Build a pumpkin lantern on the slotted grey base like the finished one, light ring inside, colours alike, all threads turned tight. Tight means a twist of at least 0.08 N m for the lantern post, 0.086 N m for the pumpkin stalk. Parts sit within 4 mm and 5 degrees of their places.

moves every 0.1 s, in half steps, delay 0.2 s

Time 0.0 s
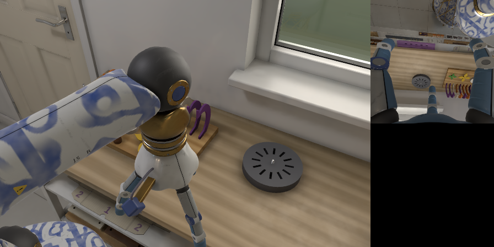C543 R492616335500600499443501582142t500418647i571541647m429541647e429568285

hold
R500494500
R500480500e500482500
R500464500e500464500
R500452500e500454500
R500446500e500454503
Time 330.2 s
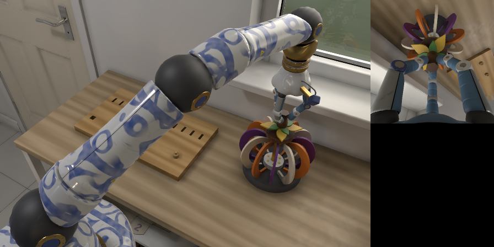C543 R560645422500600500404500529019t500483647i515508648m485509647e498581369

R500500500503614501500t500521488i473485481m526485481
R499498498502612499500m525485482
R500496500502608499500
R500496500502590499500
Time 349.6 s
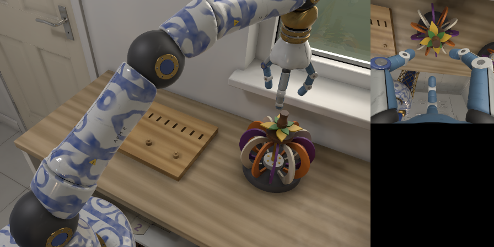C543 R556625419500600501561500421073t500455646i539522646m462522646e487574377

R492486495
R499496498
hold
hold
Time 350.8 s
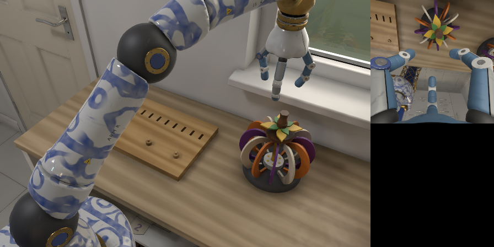C543 R552616416500600500561500421073t500455646i539522646m461522646e484570375

done
